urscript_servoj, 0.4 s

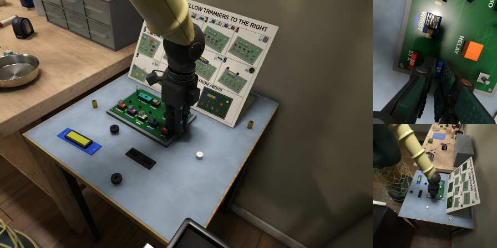R joints 134 0 -1 98 3 -37 69, 777 -230 43, -1 1 -100, 95 30 -1, 11. Torso joints 555. Base. Camera 474 -584 494, 50 52 -70, 77 -63 9
servoj([2.3458, -0.0073, -0.0246, 1.7151, 0.0469, -0.6429, 1.2113])
rq_move(230)
set_torso([0.555])
set_base([0.000, 0.000, 0.0000])

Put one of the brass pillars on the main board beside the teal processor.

servoj([2.3905, -0.0101, -0.0013, 1.7372, 0.0217, -0.6648, 1.1625])
set_base([0.000, 0.000, 0.0002])
